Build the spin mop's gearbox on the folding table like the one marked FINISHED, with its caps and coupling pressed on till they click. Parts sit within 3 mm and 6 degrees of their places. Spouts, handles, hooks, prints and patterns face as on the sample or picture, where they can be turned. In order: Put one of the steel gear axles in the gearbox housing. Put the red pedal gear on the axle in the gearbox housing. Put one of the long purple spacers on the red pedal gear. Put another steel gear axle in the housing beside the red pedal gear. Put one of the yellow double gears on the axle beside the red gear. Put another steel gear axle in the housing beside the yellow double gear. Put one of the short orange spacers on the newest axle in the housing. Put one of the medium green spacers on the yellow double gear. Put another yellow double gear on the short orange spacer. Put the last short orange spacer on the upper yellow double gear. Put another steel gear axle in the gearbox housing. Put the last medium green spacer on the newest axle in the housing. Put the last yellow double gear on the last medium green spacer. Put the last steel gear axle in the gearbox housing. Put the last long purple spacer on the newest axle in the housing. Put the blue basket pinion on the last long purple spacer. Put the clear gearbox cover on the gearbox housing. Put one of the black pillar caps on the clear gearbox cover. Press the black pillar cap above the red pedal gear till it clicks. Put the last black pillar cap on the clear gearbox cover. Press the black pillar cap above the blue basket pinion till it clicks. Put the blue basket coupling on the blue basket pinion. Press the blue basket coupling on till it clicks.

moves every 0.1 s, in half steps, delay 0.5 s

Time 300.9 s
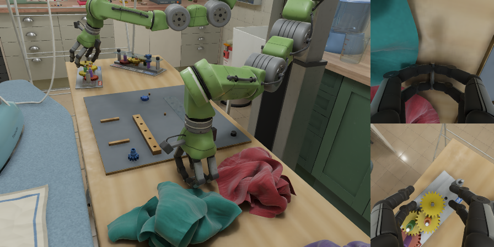C529 R394595552458588522546500589070t518457647i518543647m482543647r482457647e496547557 L512613382500600500449500586003t518510630i518491630m482491630r482509630e561562441

L502442502
L499444506
L496450512
L486460526500502500500
L475466542
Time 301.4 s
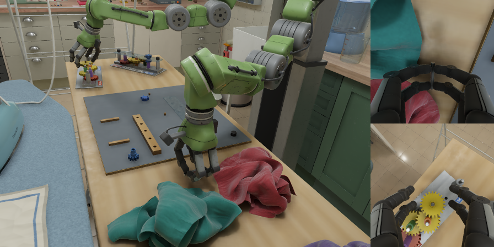C529 R394595552458588522546500589070t518457647i518543647m482543647r482457647e496547557 L513605382500600500449500586003t518509630i518491630m482491630r482509630e561559441

L464474559500504500500
L454478571500504500500
L445484584500504500500
L442488590500504500500
L442490594502506500500
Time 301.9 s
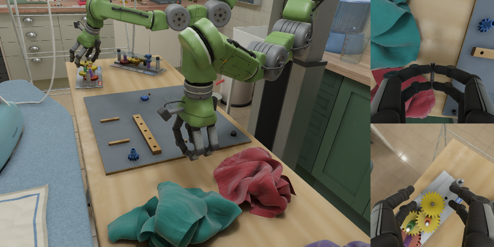C529 R394595551458588522546500589070t518457647i518543647m482543647r482457647e496547557 L508592388499600500450500586003t518509630i518491630m482491630r482509630e559553442

L440492595502506500500
L440494595500506500500
L440498593500506500500
L442500590
L448504583502504500500
